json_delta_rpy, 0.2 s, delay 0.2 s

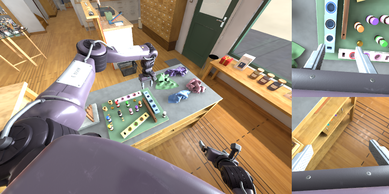R 370 -260 193, 64 0 -77, 1 -100 0, 110. L 606 241 244, 0 0 -100, -76 65 0, 58. Base. Camera 123 31 794, 55 25 -79, 41 -91 0

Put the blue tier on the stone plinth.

{"left": {"position": {"x": 7.5, "y": -8.4, "z": -2.0}, "rotation": {"roll": 0.0, "pitch": 0.1, "yaw": -0.2}}}
